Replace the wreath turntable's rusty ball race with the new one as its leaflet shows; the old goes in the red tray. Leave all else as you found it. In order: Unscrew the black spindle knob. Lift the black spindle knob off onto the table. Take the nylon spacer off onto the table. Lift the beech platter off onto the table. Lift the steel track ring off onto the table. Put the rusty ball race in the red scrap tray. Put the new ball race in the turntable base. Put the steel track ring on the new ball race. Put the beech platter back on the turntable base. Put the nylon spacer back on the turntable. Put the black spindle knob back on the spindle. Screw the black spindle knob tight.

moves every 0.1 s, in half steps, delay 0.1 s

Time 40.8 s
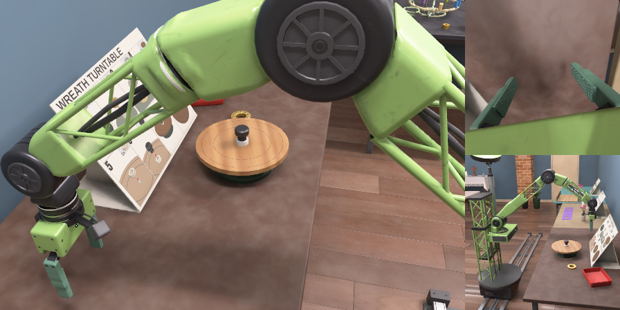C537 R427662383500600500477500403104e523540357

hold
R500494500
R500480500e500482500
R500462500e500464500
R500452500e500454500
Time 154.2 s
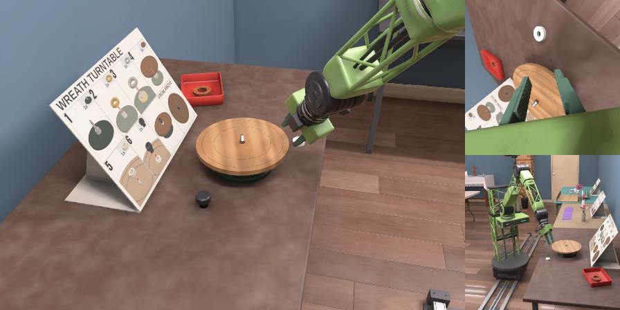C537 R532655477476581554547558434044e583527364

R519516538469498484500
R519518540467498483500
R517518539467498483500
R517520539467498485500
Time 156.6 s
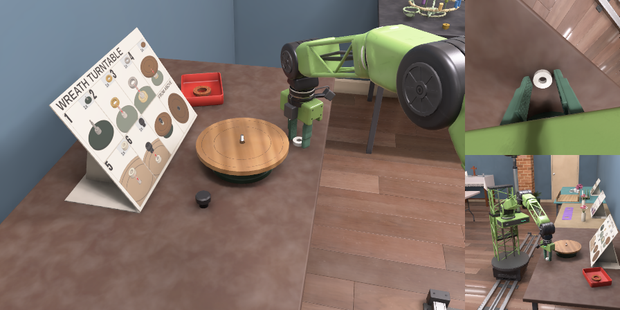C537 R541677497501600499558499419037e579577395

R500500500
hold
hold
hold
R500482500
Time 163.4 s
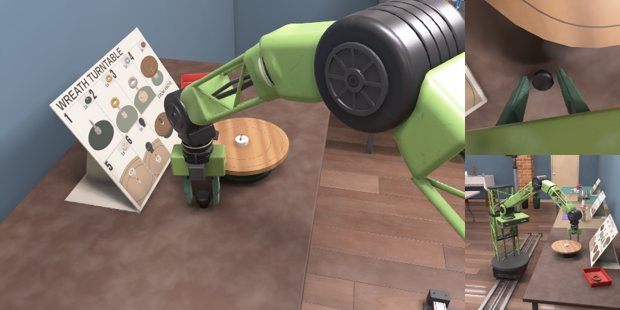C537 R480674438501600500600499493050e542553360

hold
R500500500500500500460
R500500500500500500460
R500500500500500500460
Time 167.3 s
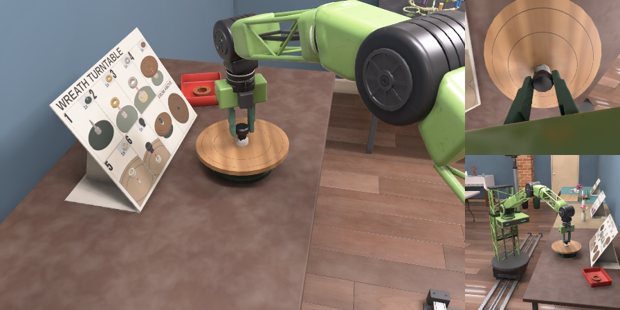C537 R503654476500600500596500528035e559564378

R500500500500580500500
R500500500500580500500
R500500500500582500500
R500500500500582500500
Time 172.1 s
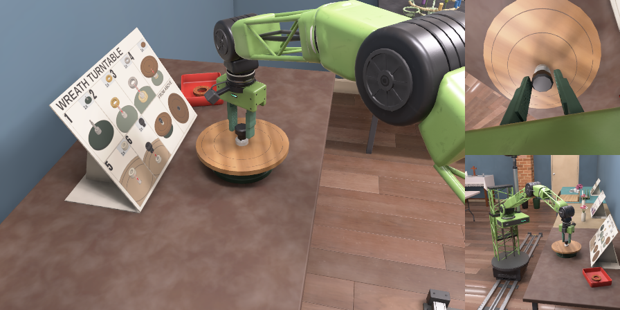C537 R502654476500600500419500558042e559564378

R500500500500418500500
R500500500500418502500
R500500500500416502500
R500500500500416500500
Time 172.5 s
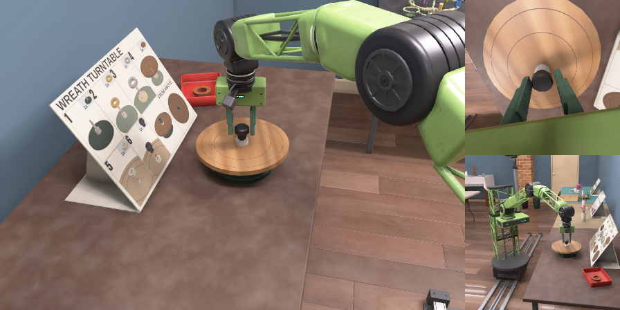C537 R502654476499600500400499501042e559564379

R500500500500418500500
R500500500500418500500
R500500500500418500500
R500500500500416500500
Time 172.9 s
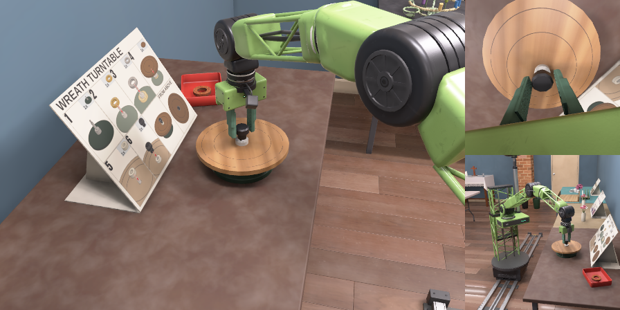C537 R503654476499600499418499443042e559564379

R500500500500416500500
R500498500500418500500
R500500500500418500500
R500500500500418500500
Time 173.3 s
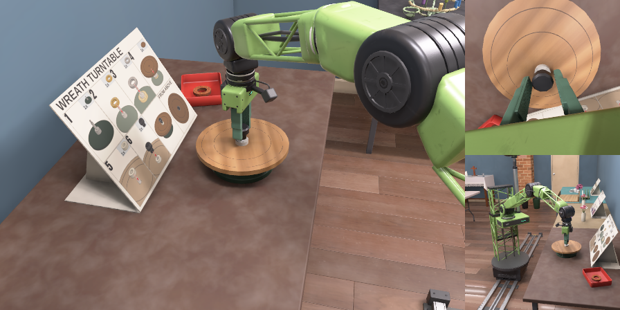C537 R502654476500600499467499406042e559565379

R500500500500416500500
R500500500500416500500
R500500500500418500500
R500500500500418502500
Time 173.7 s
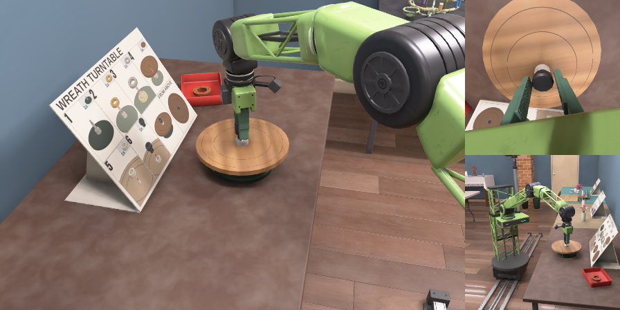C537 R503654476501600499528499404042e558565379

R500500500500416502500
R502500500502416500500
R500500500502418500500
R500498500500418500500
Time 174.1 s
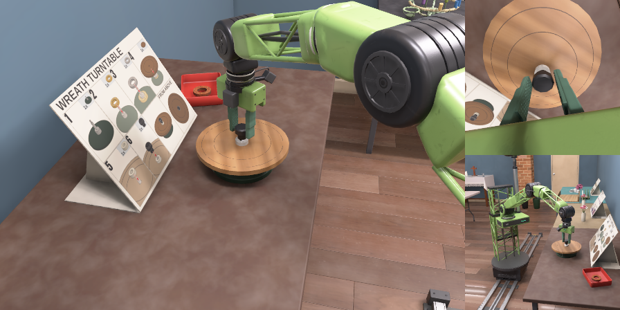C537 R503655476501600500578499438042e559564379

R500502500500418500500
R500502500500420500500
R500498500500444500500
R500500500500474500460
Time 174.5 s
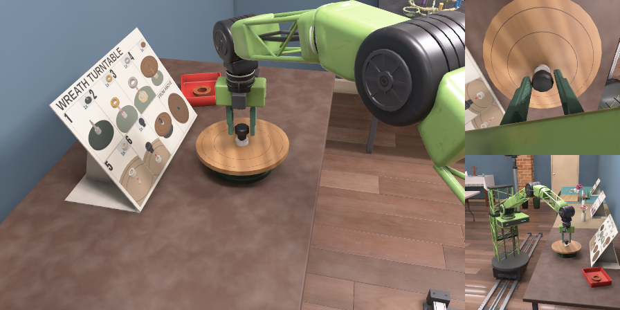C537 R503654476501600500600499494042e559564378

R500500500500490500460
R500500500500498500460
R500500500500526500500
R500500500500558500500
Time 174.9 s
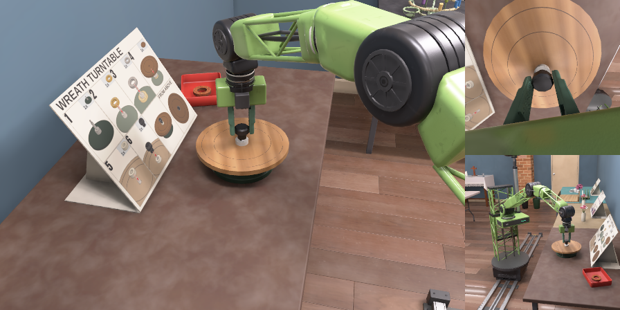C537 R503654476501600500600499506035e559564378

R500500500500576500500
R500500500500582500500
R500500500500582500500
R500500500500582500500
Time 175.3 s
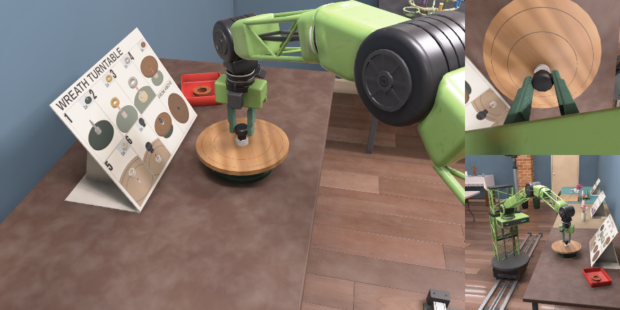C537 R503654476501600500590499457035e559564378

R500500500500582500500
R500500500500582500500
R500500500500582500500
R500500500500582500500
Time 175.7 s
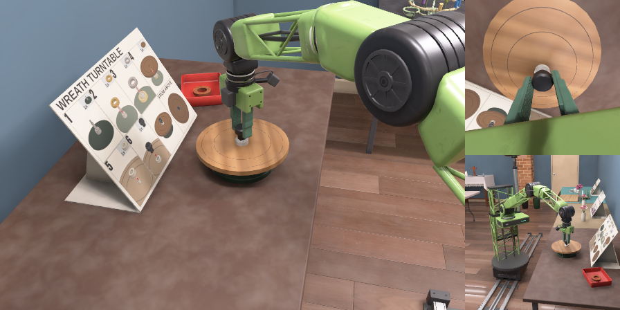C537 R503654476500600500550500413035e559564379

R500500500500582500500
R500500500500582500500
R500500500500582500500
R498500500500582500500
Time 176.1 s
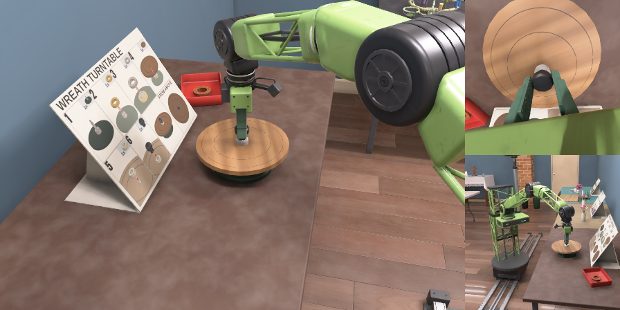C537 R503654476500600500491500400035e559564379

R498500500500582500500
R500500500500582500500
R500500500500582500500
R500500500500582500500
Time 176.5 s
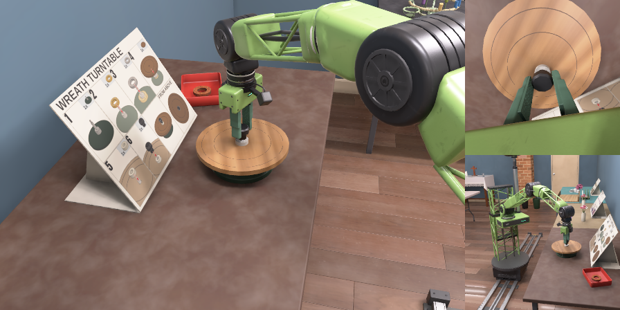C537 R503654476500600500435500424035e559564379

R498500500500582500500
R498500500500582500500
R500500502500582500500
R500500502500582500500
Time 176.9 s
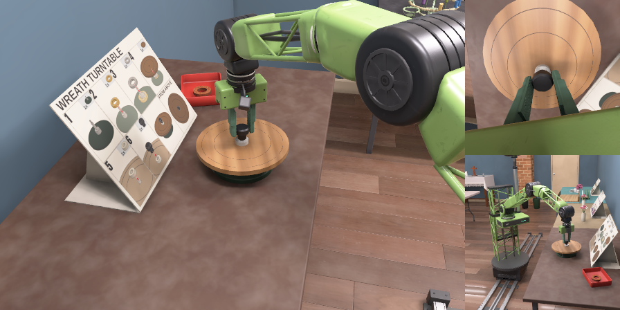C537 R503654476500600500403500474035e559564378

R500500502500582500500
R498500500500582500500
R498500500500582500500
R500500502500582500500
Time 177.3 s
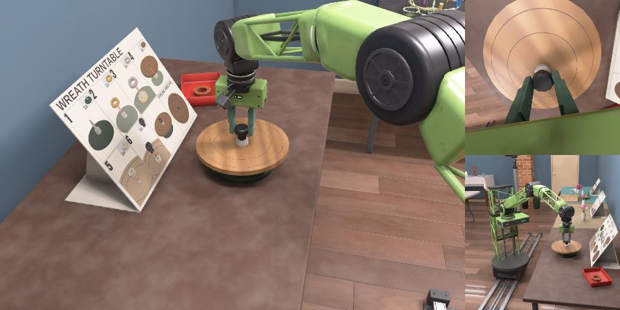C537 R503654476500600500406500534035e559563378

R500500502500582500500
R500500502500582500500
R498500501500582500500
R500500502500582500500
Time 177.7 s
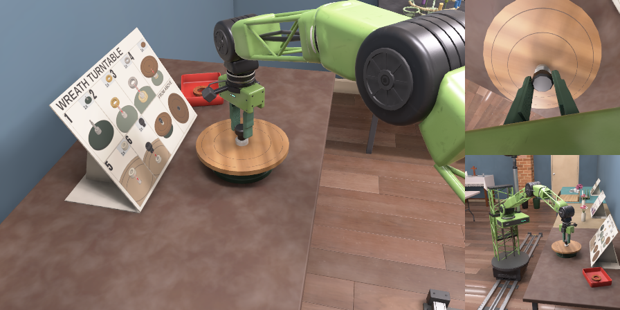C537 R503654476500600500443500582035e559563378

R500500502500582500500
R500500502500582500500
R500500500500578500500
R500500500500554500500
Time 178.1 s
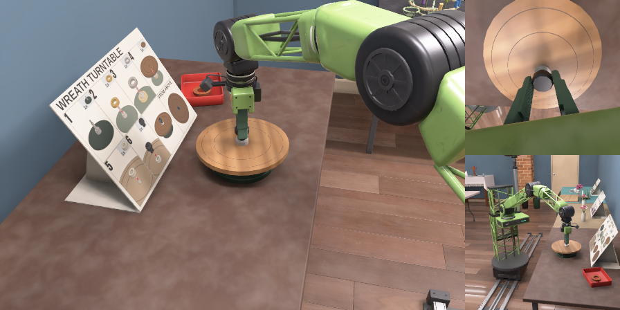C537 R503654476500600501500499600035e559563378

hold
R500500502500504500500
hold
R500500502500500500510
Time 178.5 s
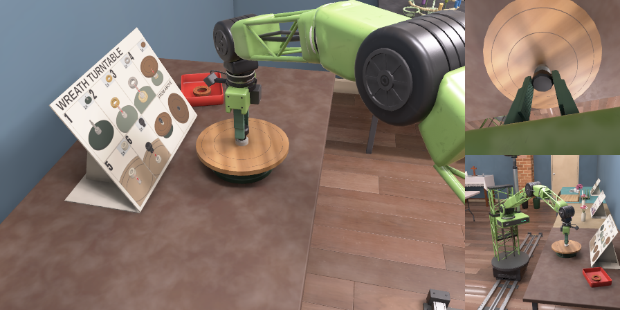C537 R503655476500600501524499597035e559563378

R500500500500498500507
R500500500500494500500
R500500500500470500500
R500500500500438500500
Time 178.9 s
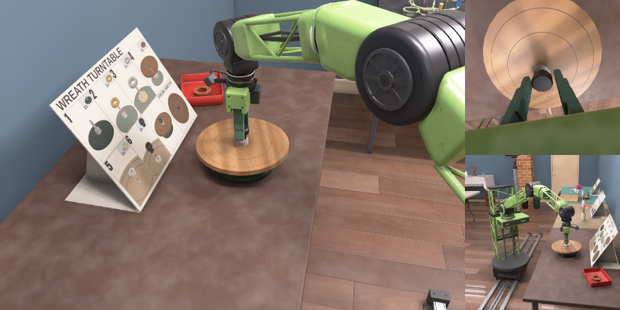C537 R503654476500600501520499598042e559563378

R500502500500420500500
R500500500500418500500
R498500500500418500500
R500500500500418502500
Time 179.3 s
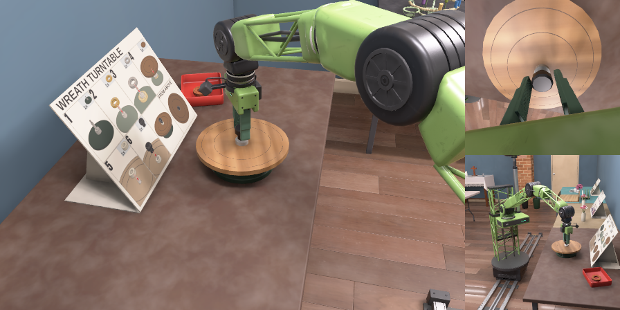C537 R503655476500600501463499593042e559563378

R500500500500416502500
R500500500500416500500
R498500500500418500500
R500500500500418500500
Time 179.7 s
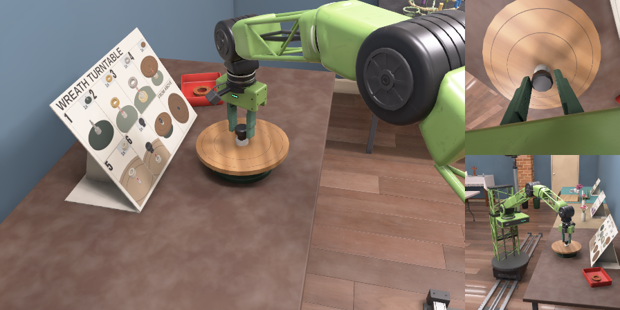C537 R502655476499600500416499554042e559563378

R502500500500416500500
R500500500500416500500
R500500500500418500500
R500500500500418500500
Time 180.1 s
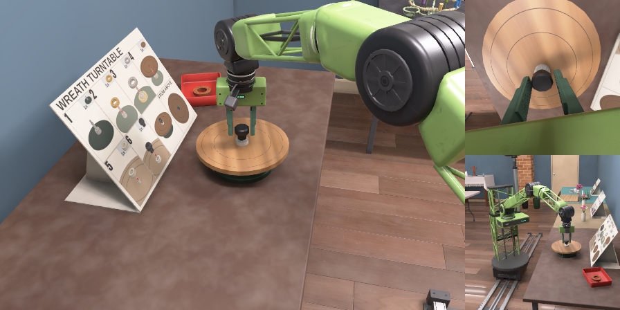C537 R502655476499600500400499496042e559564379

R500500500500418500500
R500500500500418500500
R500500500500416500500
R500498500500416500500
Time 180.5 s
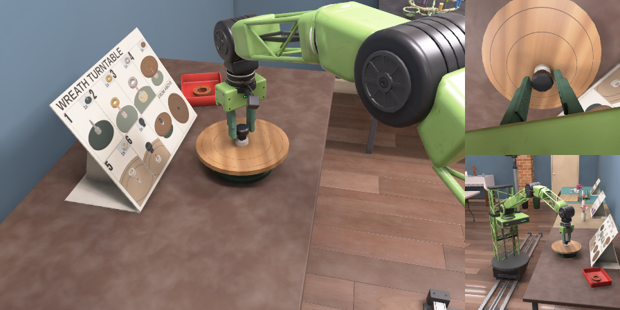C537 R502655476500600499421499439042e559564379

R500500500500418500500
R500500500500418500500
R500500500500416500500
R500500500500416500500
